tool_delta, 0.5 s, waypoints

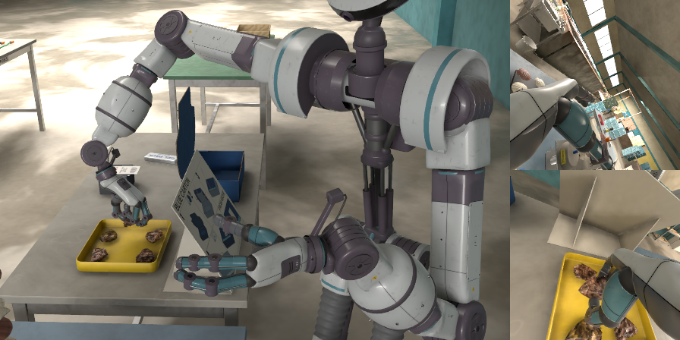R -403 879 1654, -10 99 8, 89 13 -45, 21, tips 25 30 134, 25 88 134, 9 56 79. L -87 490 850, -94 -11 32, 33 -8 94, 119, tips 21 13 152, 30 -130 154, 6 -130 154. Base. Camera 942, 0 39 92, 100 1 0

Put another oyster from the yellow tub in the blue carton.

R540490376507515475485t500508497i501496499m500499500 L500500499500500500500t500500500 B500500500
